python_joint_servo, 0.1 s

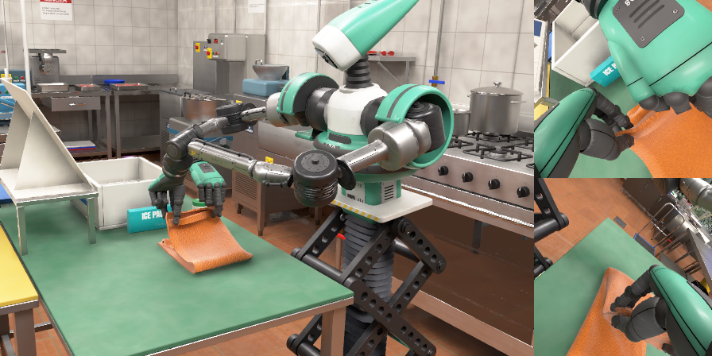R joints 55 71 -57 120 109 -62 -55, 382 -153 92, -1 10 -99, -2 99 10, 1, tips 14 31 125, 24 47 125, 6 48 125, -10 43 56, -22 42 51. L joints 77 0 -69 66 77 -73 -31, 497 -158 92, 0 11 -99, -1 99 11, 2, tips 14 -35 125, 23 -51 126, 3 -52 123, -10 -43 56, -22 -42 51. Torso joints 236. Base. Camera 1044 1118 548, -53 -82 -24, -84 54 3
right.servo_j([0.968, 1.234, -0.999, 2.088, 1.903, -1.076, -0.958])
right.gripper.move(0.001)
right.move_thumb(0.014, 0.031, 0.125)
right.move_index(0.024, 0.047, 0.125)
right.move_middle(0.006, 0.048, 0.125)
right.move_ring(-0.010, 0.043, 0.056)
right.move_little(-0.022, 0.042, 0.051)
left.servo_j([1.336, -0.001, -1.201, 1.150, 1.350, -1.266, -0.537])
left.gripper.move(0.002)
left.move_thumb(0.014, -0.035, 0.125)
left.move_index(0.023, -0.051, 0.126)
left.move_middle(0.003, -0.052, 0.123)
left.move_ring(-0.010, -0.043, 0.056)
left.move_little(-0.022, -0.042, 0.051)
torso.move(0.236)
base.move(0.000, 0.000, 0.000)

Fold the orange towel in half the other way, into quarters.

right.servo_j([0.945, 1.248, -1.003, 2.081, 1.908, -1.062, -0.992])
right.gripper.move(0.000)
right.move_thumb(0.019, 0.068, 0.108)
right.move_index(0.018, 0.031, 0.117)
right.move_middle(0.004, 0.034, 0.116)
right.move_little(-0.021, 0.041, 0.051)
left.servo_j([1.325, -0.019, -1.210, 1.130, 1.339, -1.250, -0.541])
left.gripper.move(0.000)
left.move_thumb(0.019, -0.072, 0.107)
left.move_index(0.018, -0.034, 0.117)
left.move_middle(0.005, -0.040, 0.117)
left.move_ring(-0.011, -0.043, 0.056)
left.move_little(-0.021, -0.042, 0.051)
